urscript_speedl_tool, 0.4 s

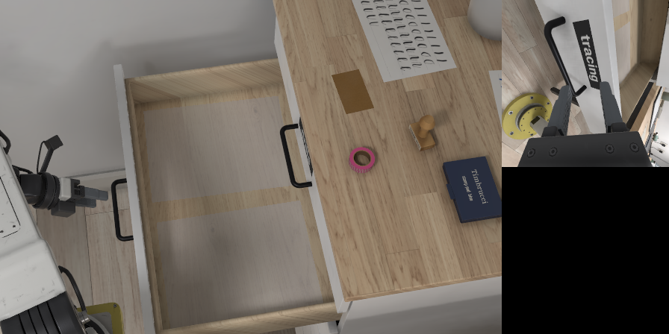R -281 1400 658, 76 64 15, 65 -76 -1, 34. Camera 1517, 1 89 46, 100 -1 0

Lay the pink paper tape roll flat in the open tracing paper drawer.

speedl(in_tool([-0.001, 0.220, -0.045, 0.05, 0.08, 0.60]), a=5)
rq_move(99)
